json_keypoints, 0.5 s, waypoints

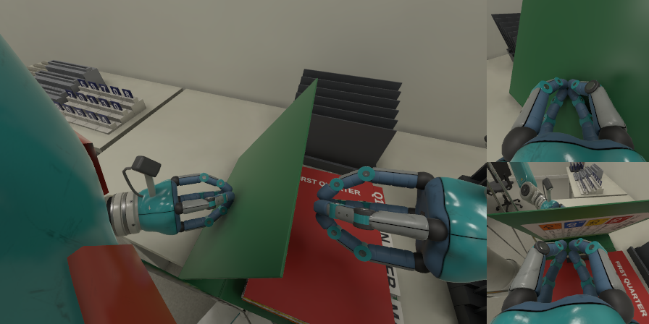R 272 69 928, -32 87 -38, 74 -2 -67, 9, tips 0 -11 124, 11 0 123, 0 11 123, -11 0 123. L 232 205 843, 89 -41 -19, -17 -69 70, 5, tips 0 9 123, 9 0 123, 0 -9 123, -8 0 123. Base. Head 46 47. Camera 131 58 1112, 48 49 -73, 72 -70 0
{"right": {"points": [309.8, -35.5, 973.5, 261.2, 69.3, 937.9, 282.8, 68.7, 918.5], "thumb": [0.0, -11.3, 123.6], "index": [11.2, 0.0, 123.1], "middle": [0.0, 11.0, 122.8], "ring": [-11.0, 0.0, 123.2]}, "left": {"points": [124.8, 254.5, 866.1, 229.5, 196.3, 852.2, 233.8, 213.5, 834.6], "thumb": [0.0, 9.0, 123.2], "index": [8.9, 0.0, 123.5], "middle": [0.0, -9.4, 122.9], "ring": [-8.4, 0.0, 123.2]}, "base": [0.0, 0.0, 0.000], "head": [0.802, 0.814]}

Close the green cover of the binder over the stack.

{"right": {"points": [296.2, -117.4, 916.4, 272.5, -1.2, 892.6, 293.3, -4.9, 872.2], "thumb": [0.0, -11.5, 123.6], "index": [11.2, 0.0, 123.5], "middle": [0.0, 11.7, 123.1], "ring": [-11.3, 0.0, 123.4]}, "left": {"points": [129.1, 240.5, 868.0, 233.9, 182.3, 854.0, 238.1, 199.6, 836.4], "thumb": [0.0, 8.5, 123.1], "index": [8.6, 0.0, 123.4], "middle": [0.0, -9.1, 123.5], "ring": [-8.7, 0.0, 123.4]}}
